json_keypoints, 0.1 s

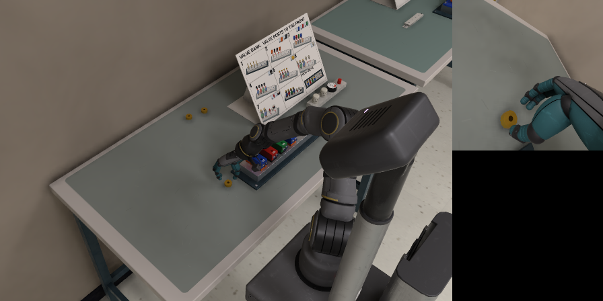R 494 -85 41, 0 0 -100, 80 60 0, 35, tips 12 15 104, 20 63 106, 6 63 106. Base. Camera -187 634 1173, 48 -51 -71, -72 -69 0
{"arm": {"points": [494.0, -84.4, 160.7, 471.7, -101.1, 40.7, 516.1, -68.2, 40.6], "thumb": [12.2, 15.4, 104.2], "index": [20.2, 63.0, 105.7], "middle": [5.7, 63.4, 105.6]}, "base": [0.0, 0.0, 0.000]}

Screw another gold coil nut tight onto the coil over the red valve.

{"arm": {"points": [490.3, -83.5, 142.4, 467.9, -100.2, 22.5, 512.3, -67.3, 22.4], "thumb": [12.5, 15.4, 105.0], "index": [20.4, 62.7, 105.7], "middle": [5.7, 63.5, 105.6]}}
